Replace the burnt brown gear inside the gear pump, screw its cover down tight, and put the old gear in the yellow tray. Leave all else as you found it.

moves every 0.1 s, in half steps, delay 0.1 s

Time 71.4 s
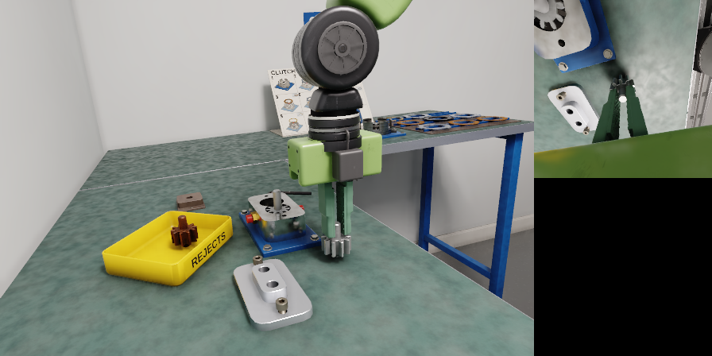C516 R521557362500600500596500528012e602411367

R495412507500502500500
R488420516500504500500
R482446527500506500500
R465476550500512500500
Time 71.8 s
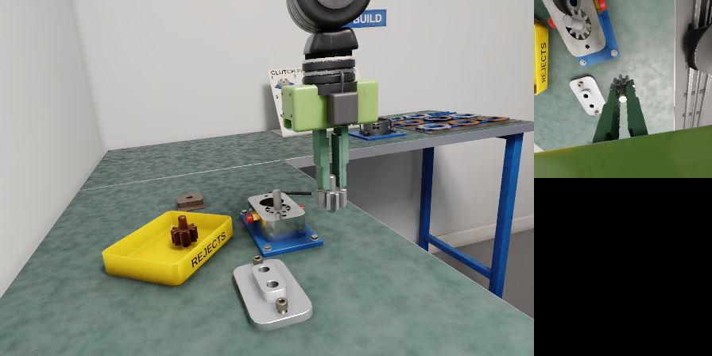C516 R519541365500600500597500526012e608405370

R447492577500518500500
R435498595500522500500
R432500601500522500500
R441504590500520500500
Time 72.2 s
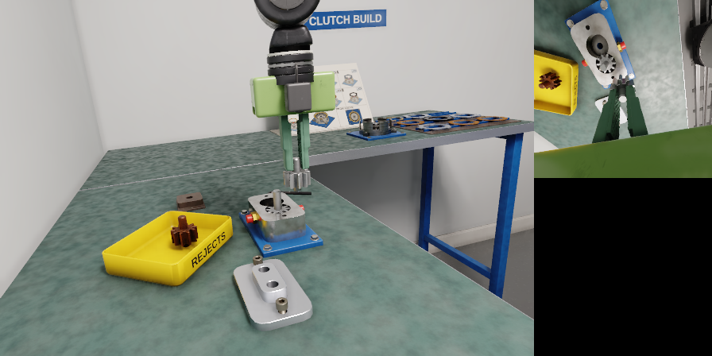C516 R506540384500600500599500511012e601411380

R456512567500516500500
R473528538502510502500
R487546518
R497550507
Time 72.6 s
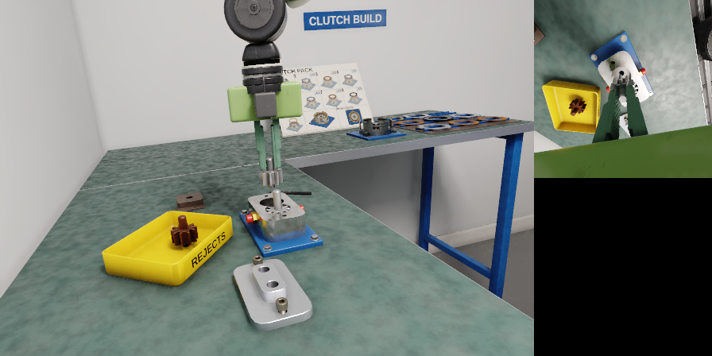C516 R499544394500600500600500503012e596416386

R500536502
R500516500
hold
hold
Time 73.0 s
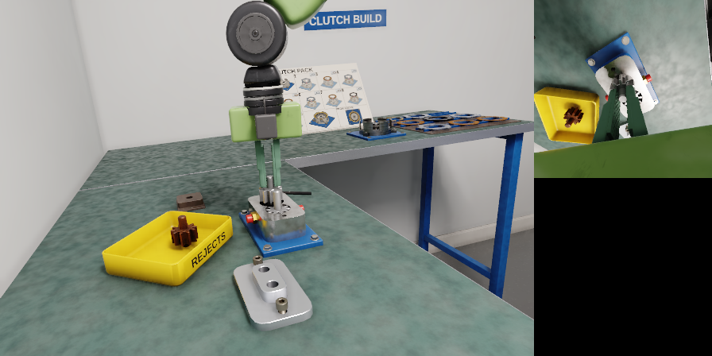C516 R499551395500600500600500503012e592420386

hold
hold
hold
R500500500
R500502498
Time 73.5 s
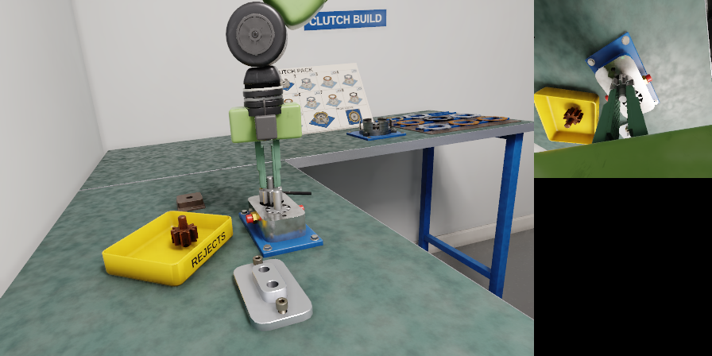C516 R499551395500600500600500503012e592420386

R500506498
R500508500
R500510500
R502510500
